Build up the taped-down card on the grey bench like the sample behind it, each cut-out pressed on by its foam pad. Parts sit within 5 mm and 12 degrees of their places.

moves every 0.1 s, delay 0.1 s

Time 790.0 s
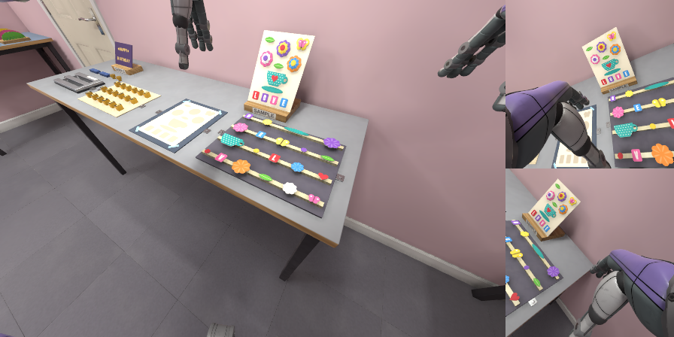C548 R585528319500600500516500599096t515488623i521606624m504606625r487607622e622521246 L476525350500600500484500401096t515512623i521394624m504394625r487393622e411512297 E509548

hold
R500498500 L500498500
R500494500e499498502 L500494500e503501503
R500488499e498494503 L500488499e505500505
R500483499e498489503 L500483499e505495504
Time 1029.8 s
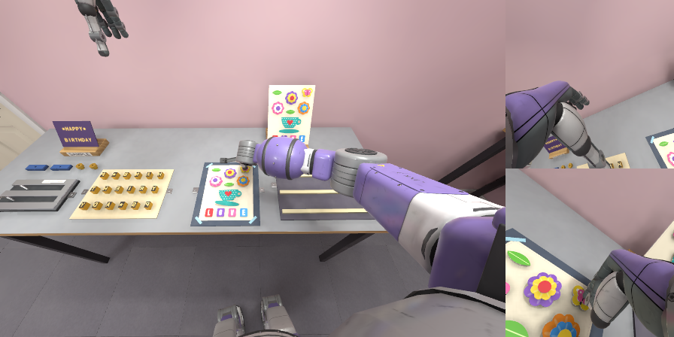C552 R495645369500600500499500600000t521544580i517548625m506544575r490540566e559575308 L432529358500600500520500402096t515512623i521394624m504394625r487393622e405526284 E489552

R523497493i500501500
R520505494i500499500
R507510498
R500511500
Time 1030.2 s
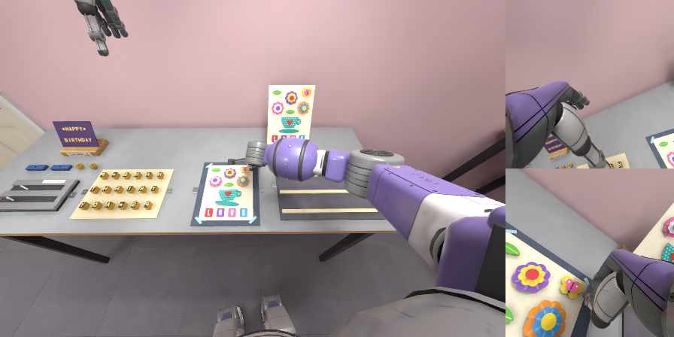C552 R502645368500600500498500600000t521544580i517547624m506544575r490540566e566574307 L432528358500600500520500402096t515512623i521394624m504394625r487393622e404526284 E489552

R498508500
R498504501
R497502501
R497500501
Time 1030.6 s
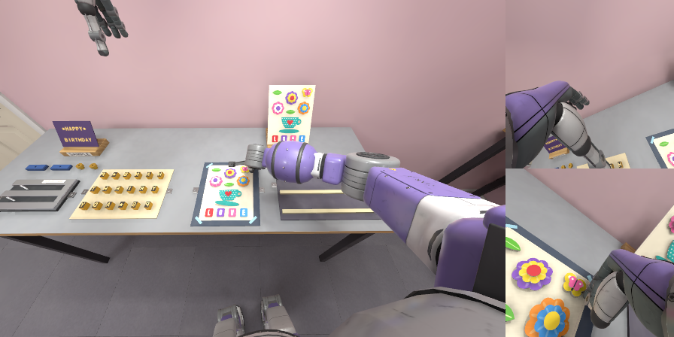C552 R502648368500600500499500600000t521544580i517548624m506544575r490540566e565576307 L432528358500600500520500402096t515512623i521394624m504394625r487393622e405526284 E489552

hold
R499500500
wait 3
R502499499
R503497499
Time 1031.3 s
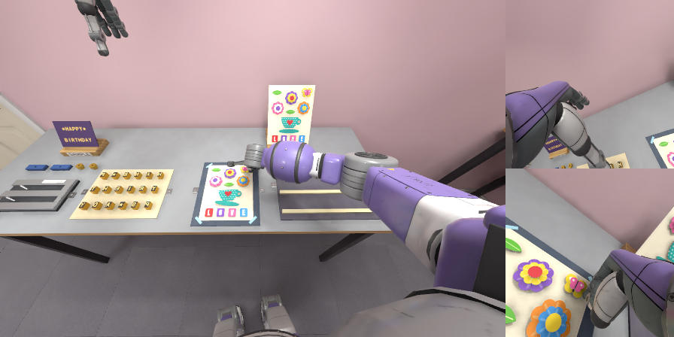C552 R501648368500600500499500600000t521544580i517547624m506544575r490540566e564576307 L432528358500600500520500402096t515512623i521394624m504394625r487393622e405526284 E489552

R503491499
R500485497
R490486482e503496502
R480492467e498502499
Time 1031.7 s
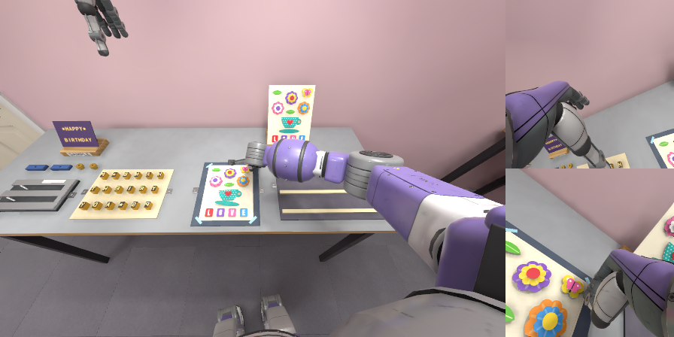C552 R502645367500600500499500600000t521544580i517548624m506544575r490540566e566575307 L432528358500600500520500402096t515512623i521394624m504394625r487393622e405526284 E489552

R478498465e494506497
R484502474
R491506486
R497509495
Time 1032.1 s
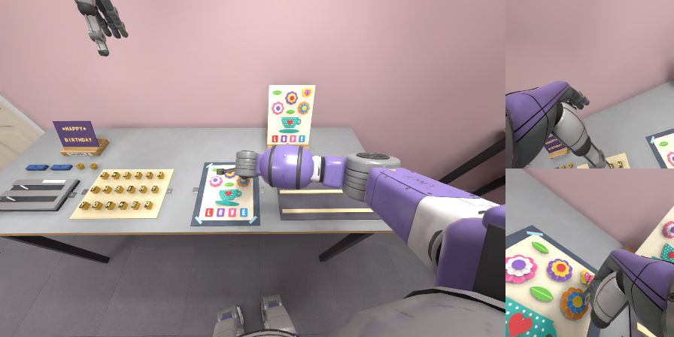C552 R494643355500600500499500600000t521544580i517548624m506544575r490540566e565576306 L432528358500600500520500402096t515512623i521394624m504394625r487393622e405526284 E489552

R500502500
R497494500
R482493496
R466497491
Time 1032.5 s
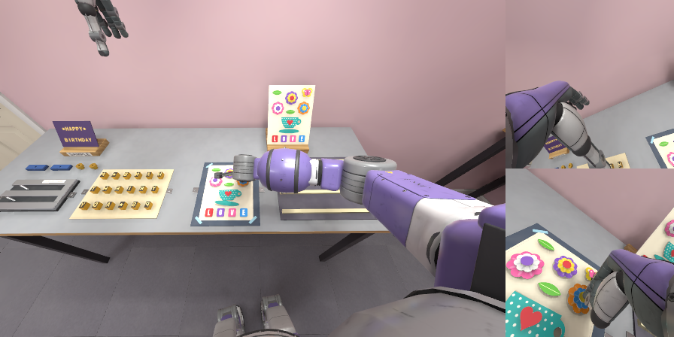C552 R493643353500600500499500600000t521544580i517548624m506544575r490540566e564577306 L432529358500600500520500402096t515512623i521394624m504394625r487393622e405526284 E489552

R463504490
R473510492e474505499
R486513495e484503498
R495511499
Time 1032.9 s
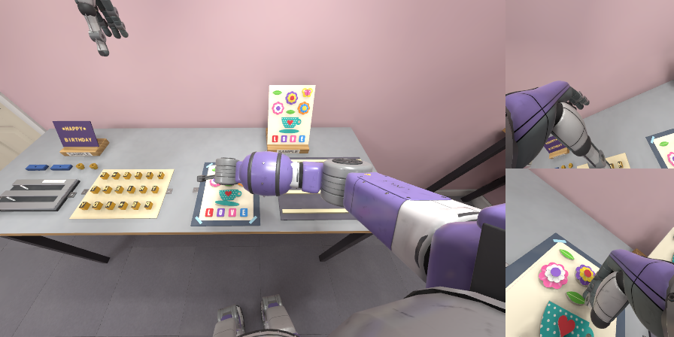C552 R480644350500600500499500600000t521544580i517548624m506544575r490540566e552579306 L432529358500600500520500402096t515512623i521394624m504394625r487393622e405526284 E489552

R500501500
R501492497
R501490485
R500493473
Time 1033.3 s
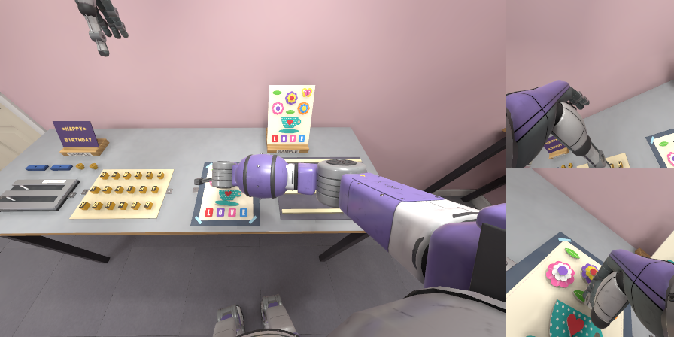C552 R479645349500600500499500600000t521544580i517548624m506544575r490540566e551580305 L432529358500600500520500402096t515512623i521394624m504394625r487393622e405526284 E489552

R500498471
R500501478
R500506489
R500509496e499501499
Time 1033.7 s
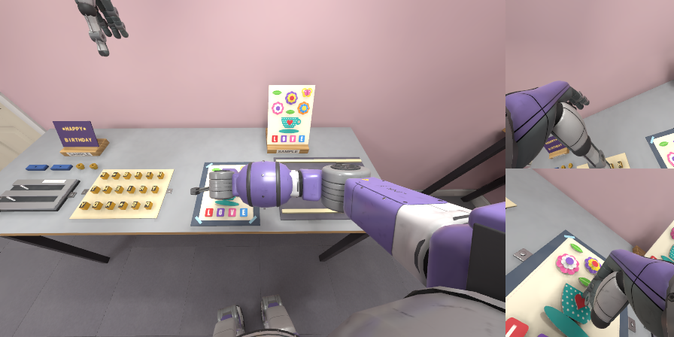C552 R479644339500600500499500600000t521544580i517548624m506544575r490540566e553582303 L432529358500600500520500402096t515512623i521394624m504394625r487393622e405526284 E489552

R500502500
R500494498
R500493488
R500496478
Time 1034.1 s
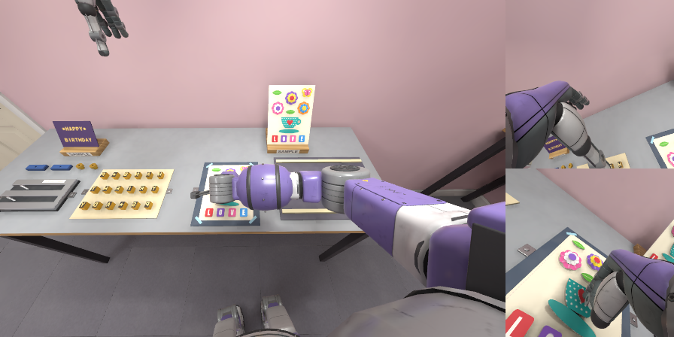C552 R479645337500600500499500600000t521544580i517547624m506544575r490540566e554582303 L432529358500600500520500402096t515512623i521394624m504394625r487393622e405526284 E489552

R500502476
R500506482
R500510490
R500510497
